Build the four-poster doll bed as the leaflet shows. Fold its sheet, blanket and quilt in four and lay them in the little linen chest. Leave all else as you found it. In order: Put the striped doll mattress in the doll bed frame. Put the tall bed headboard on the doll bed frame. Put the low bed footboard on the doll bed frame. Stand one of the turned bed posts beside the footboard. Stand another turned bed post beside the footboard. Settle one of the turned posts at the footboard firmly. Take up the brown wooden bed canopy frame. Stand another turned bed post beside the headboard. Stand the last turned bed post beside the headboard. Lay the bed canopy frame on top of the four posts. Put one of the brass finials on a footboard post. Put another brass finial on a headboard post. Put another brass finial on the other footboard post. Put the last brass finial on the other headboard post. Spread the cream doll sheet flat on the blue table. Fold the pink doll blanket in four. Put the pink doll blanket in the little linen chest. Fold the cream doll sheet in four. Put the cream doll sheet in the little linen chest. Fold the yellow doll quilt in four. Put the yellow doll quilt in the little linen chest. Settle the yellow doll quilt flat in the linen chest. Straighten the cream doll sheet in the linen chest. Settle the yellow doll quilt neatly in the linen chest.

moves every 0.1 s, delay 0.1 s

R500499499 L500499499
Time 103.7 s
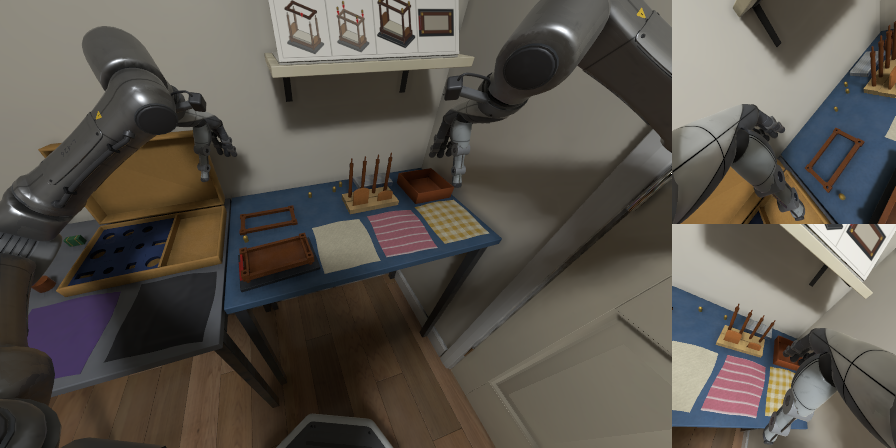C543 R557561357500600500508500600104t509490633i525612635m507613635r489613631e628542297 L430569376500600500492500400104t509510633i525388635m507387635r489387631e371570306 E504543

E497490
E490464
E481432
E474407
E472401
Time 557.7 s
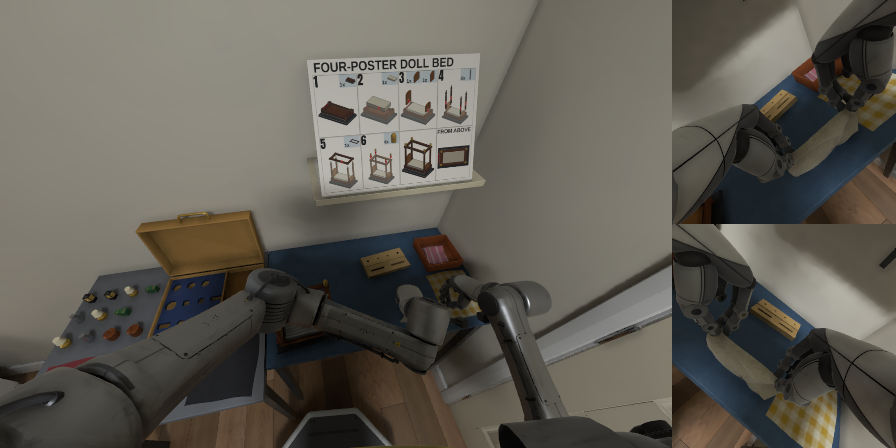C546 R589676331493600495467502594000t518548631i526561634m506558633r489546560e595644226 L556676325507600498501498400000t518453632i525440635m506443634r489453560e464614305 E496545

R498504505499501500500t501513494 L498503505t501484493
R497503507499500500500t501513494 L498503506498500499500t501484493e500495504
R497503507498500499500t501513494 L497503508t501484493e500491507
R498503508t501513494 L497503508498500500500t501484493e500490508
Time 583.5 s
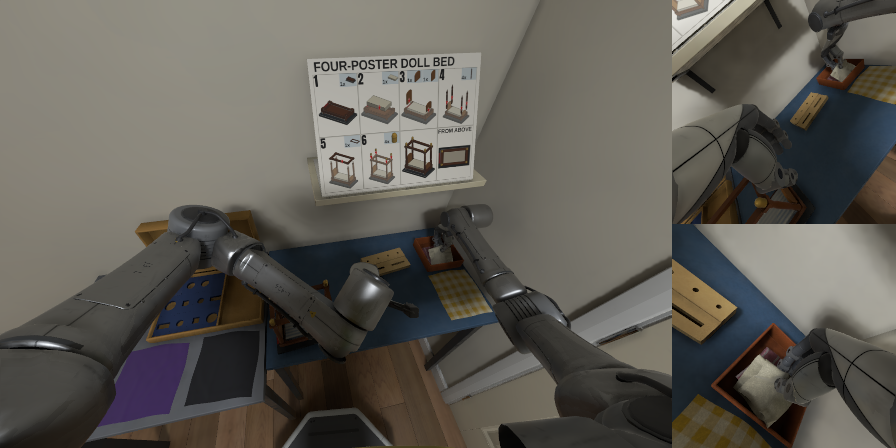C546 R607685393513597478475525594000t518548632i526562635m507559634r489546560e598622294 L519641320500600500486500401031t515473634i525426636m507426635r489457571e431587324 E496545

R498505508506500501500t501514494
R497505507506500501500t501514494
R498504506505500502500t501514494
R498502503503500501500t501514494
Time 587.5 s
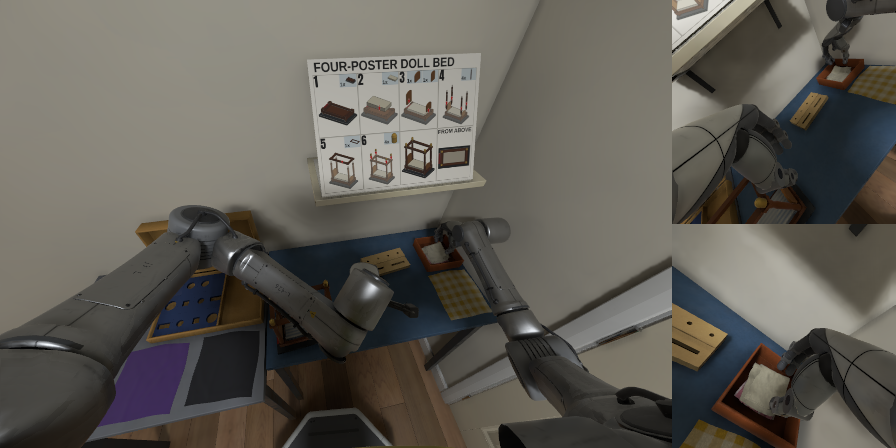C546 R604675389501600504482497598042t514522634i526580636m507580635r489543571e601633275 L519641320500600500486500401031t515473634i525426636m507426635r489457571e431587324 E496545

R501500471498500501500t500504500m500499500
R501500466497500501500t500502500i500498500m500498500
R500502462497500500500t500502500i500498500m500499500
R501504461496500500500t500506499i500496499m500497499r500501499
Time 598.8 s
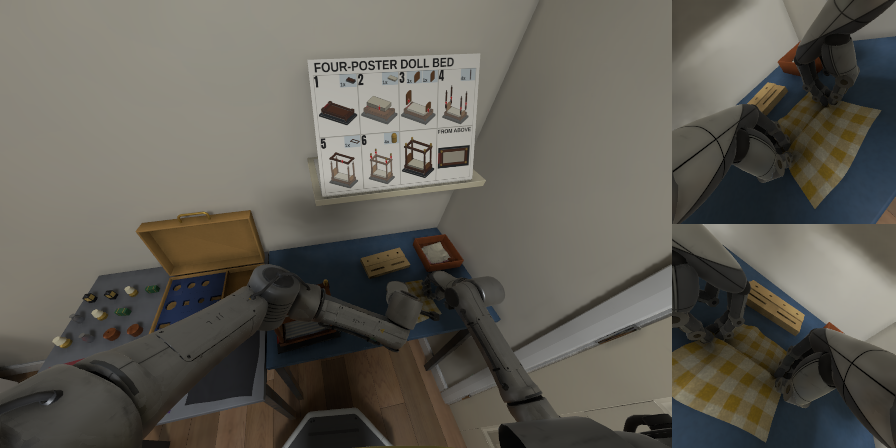C546 R585696349494600498473500596000t519549630i525561634m507559632r489546560e597644239 L553696339505600499487500401000t519450630i525436635m507439633r489453560e464613306 E496545

Rt500510496 L497503496t500491496
Rt500511496i498492498 L497503496t500491496i498511497
R500503498t500511496m499494498 Lt500490496
Rt500511495i498492497 Lt500490496
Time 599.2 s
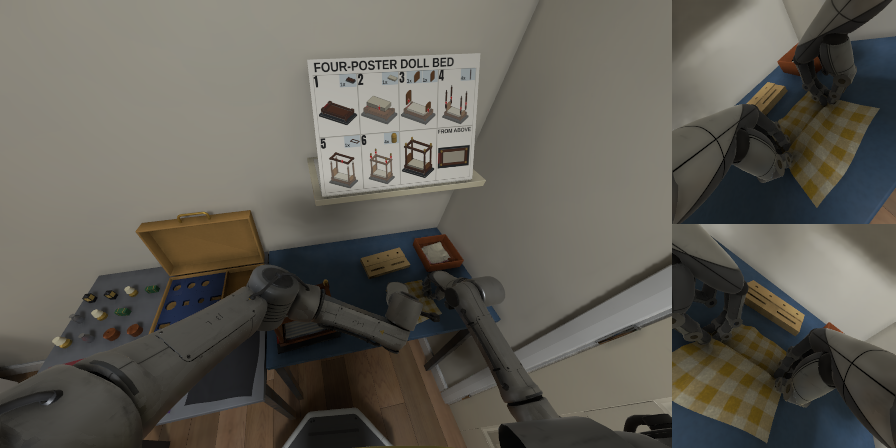C546 R585696348494600498472500596000t519549631i525561634m506558633r489546560e597644239 L553696339506600499487500401000t519449630i525437635m506441633r489453560e464613306 E496545

Rt500512495i498491497 Lt500490496m500505498
Rt500512495m500494497 Lt500490496
R501503498t500512495 Lt500490496m500506498
Rt500513495 Lt500489495i498512496
R501502498t500513495 L498502499t500489495
R501499498t501513495i498490497 L498500498t500489495
R501497499t501513494 L498497498t500489495m500506497
R501494499t501513494m499493497 L498495499t500489495
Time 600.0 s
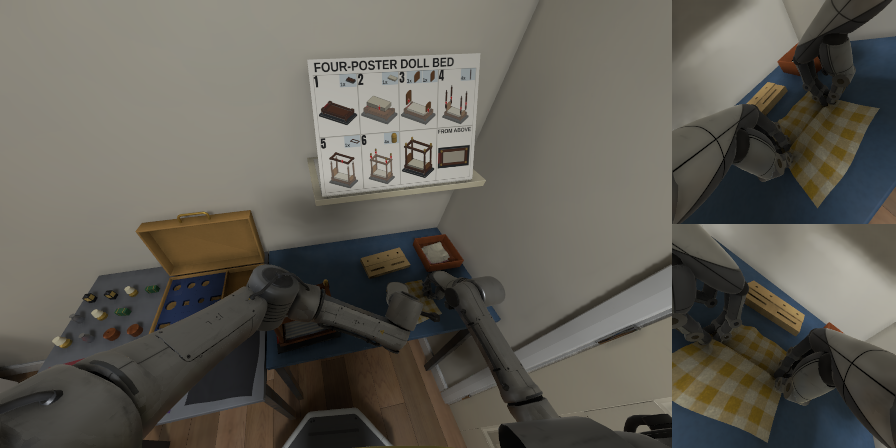C546 R585695348494600498472501596000t519549631i525561635m507558633r489546560e597644238 L553695338505600498487499401000t519450631i525437635m506441633r489453560e464613306 E496545

R499492499t501513494 L498492500t500488495
R499492498t501513494 L498492499t500488495i498512496
R499492499t501514494i498489496 L499492498t500488495
R499492499t501514494 L499493499t500488495
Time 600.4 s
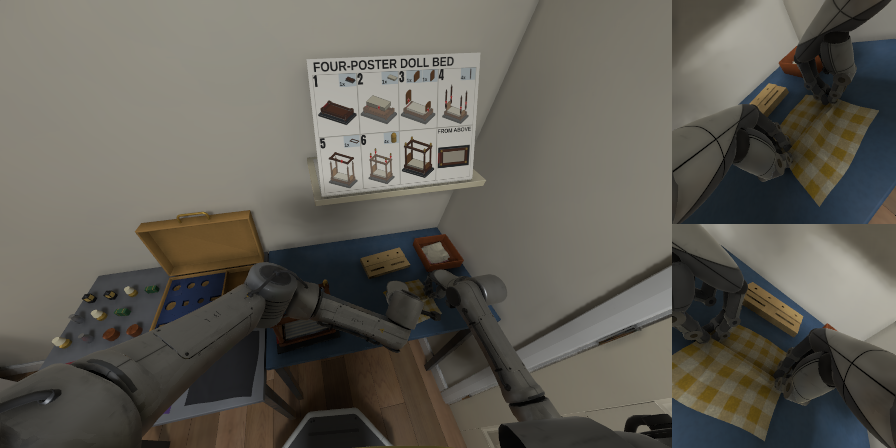C546 R585693348494600498473501596000t519549631i525561635m506557633r489546560e597644238 L553693338505600498487499401000t519450631i526437636m506441633r489453560e463612307 E496545

R499494500t501514494 L499494499t500488495m500507497
Rt501514494m500493497 Lt500488495
R499498499t501514494 Lt500488495
Rt501514494 Lt501487495
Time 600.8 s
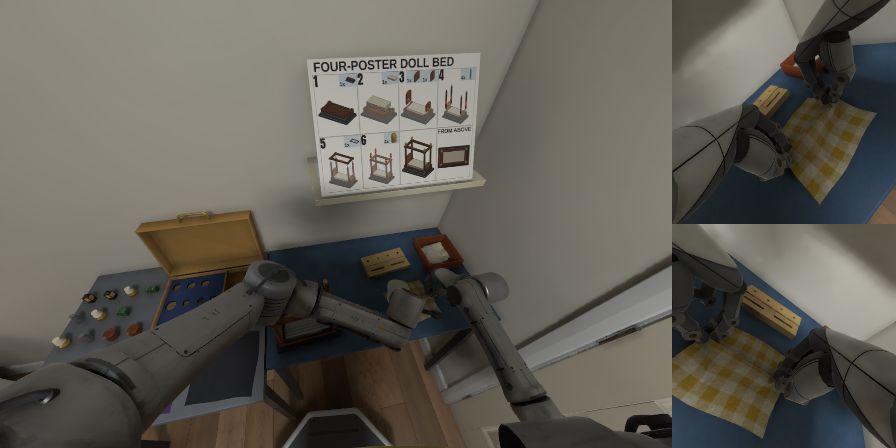C546 R585691348494600498473501596000t519549632i525560635m506557633r489546560e598644238 L553691338505600498487499401000t519450631i526437636m507441634r489453560e462612307 E496545

Rt501515494 Lt501487495
Rt501515494 Lt501487494i498513495
R500498499t501515494i498489496 L500497499t501487494m499508496
R500495499500499500500t501515493 L500495499500498499500t501487494
R500492498500498500500t501515493i498488495m500492496 L499492499500497499500t501487494
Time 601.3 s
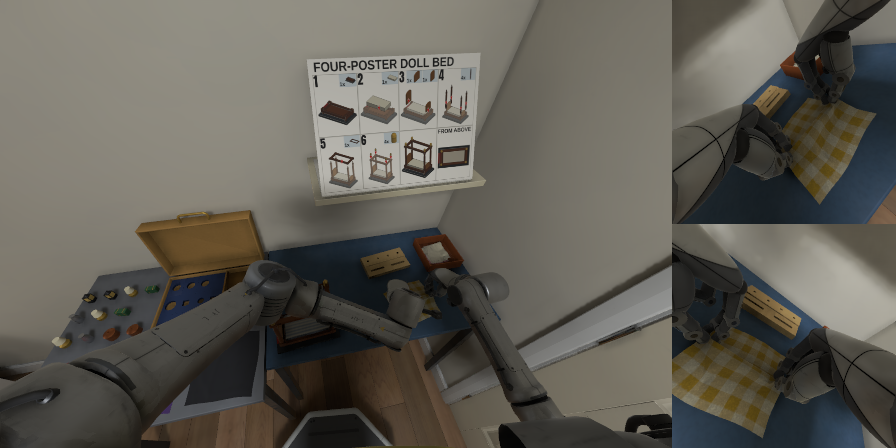C546 R585691348494600497472501596000t519550632i525560636m506557634r489546560e598643238 L553690338505600498488499401000t519449631i526437636m506441634r489453560e462611307 E496545

R500490497500497500500t501515493 L499491499501497500500t501487494
R500490496500496500500t501515493 L499490498501497500500t501487494
R500489496500496500500t501515493 L500489497500496499500t501487494e503496502
R501488496500496500500t501515493 L500488497500495499500t501487494
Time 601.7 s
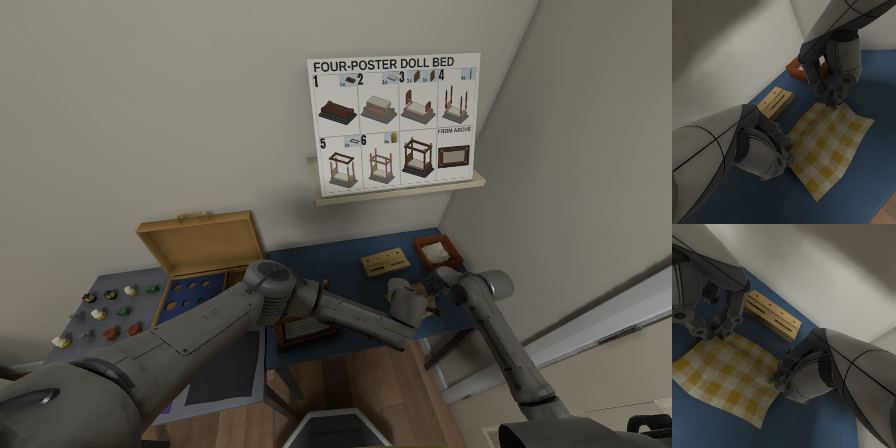C546 R585687347494600497467501595000t519550632i526560635m507557634r489546560e601642238 L553687338506600499493499400000t519449631i526437636m506442634r489453560e462611308 E496545

R501487495500496500500t501515493 L500487498501495500500t501487494
R501487494500496501500t501515493 L500488497501495500500t501487494
R501487493500496501500t501515493 L500488497500495499500t501487494
R501487493500497500500t501515493 L500487496500496499500t501487494
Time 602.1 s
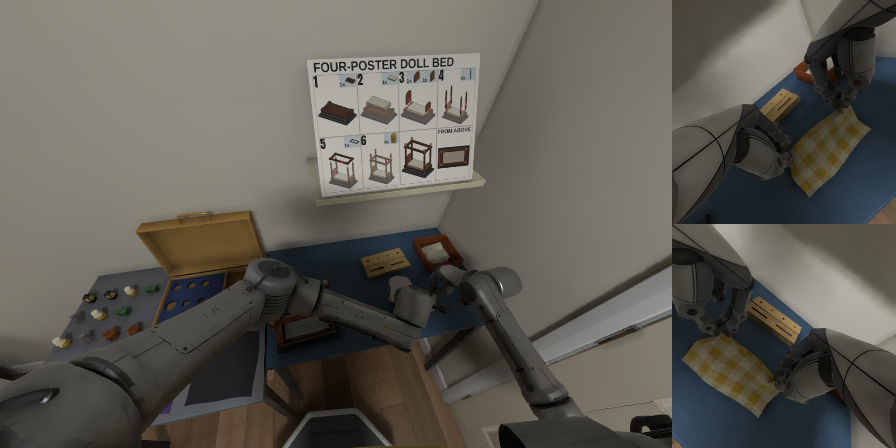C546 R586682345494600497462500593000t519550632i526560635m507557634r489546560e606639237 L553682337507600500500500400000t519449631i526437636m506442634r489453560e463610308 E496545

R500487493500498500500t501515493 L500487496t501487494
R501487493t501515493 L500488495t501487494
R501488492500501500500t501515493 L500488494t501487494
R501489491500502500500t501515493 L500489493500501500500t501487494e501494504
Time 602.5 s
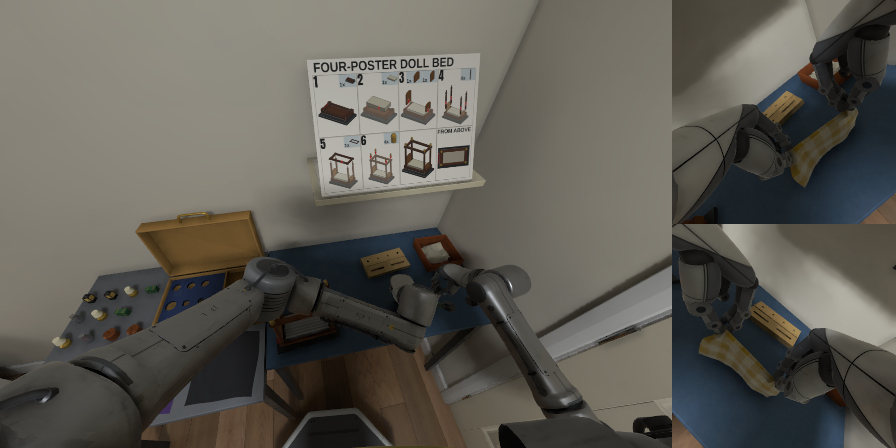C546 R587677342494600497461500592000t519550632i526560635m507557634r489546560e608638235 L554677335507600500502500400000t519449631i526437636m506442634r489453560e463610309 E496545

R501489490500502500500t501515493 L500489492t501487494
R501490491500502500500t501515493 L500490492500502500500t501487494
R500491491500502500500t501515493 L500491492t501487494
R500492491500502500500t501515493 L500492493t501487494
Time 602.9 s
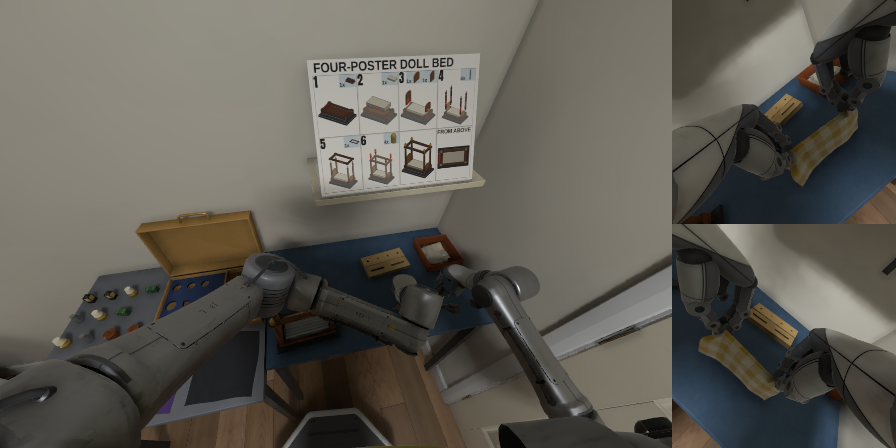C546 R587674339494600497464500593000t519550632i526560635m507557634r489546560e608638232 L554674332507600500500500400000t519449631i526437636m506442634r489453560e462608310 E496545

R500493492t501515493 L500493494500501500500t501487494
R500494494500501500500t501515493 L500495495t501487494
Rt501515493 Lt501487494
Rt501515493 Lt501487494
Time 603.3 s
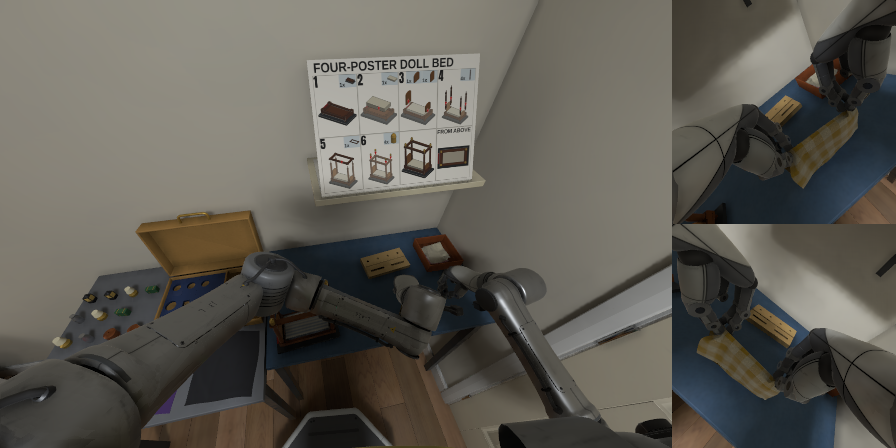C546 R587672337494600497465500594000t519550632i526560635m507557634r489546560e609637230 L554672331507600500499500400000t519449631i526437636m506442634r489453560e462608311 E496545

Rt501515493 L499499499t501487494
Rt501515493 Lt501487494
Rt501515493 Lt501487494
Rt501515493 Lt501487494
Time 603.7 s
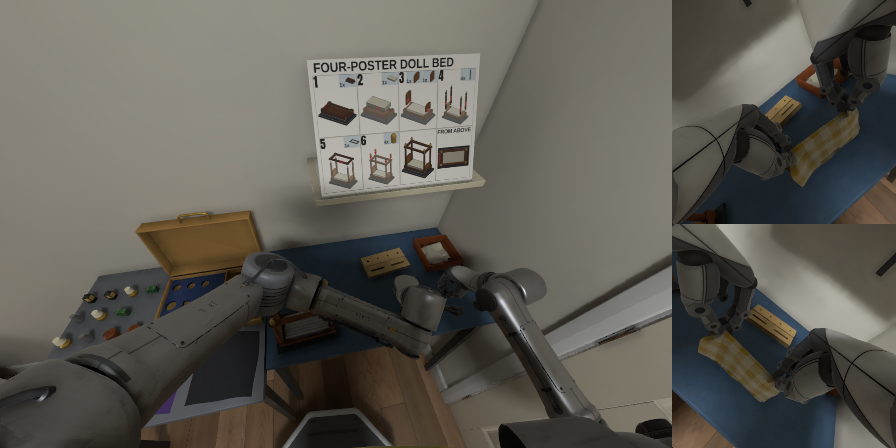C546 R587672337494600497465500594000t519550632i526560635m507557634r489546560e609637230 L554672331507600500499500400000t519449631i526437636m506442634r489453560e462608310 E496545

Rt501515493 Lt501487494
Rt501515493 Lt501487494
R499500499t501515493 L499500499t501487494
R499502500t501515493 L499502500t501487494
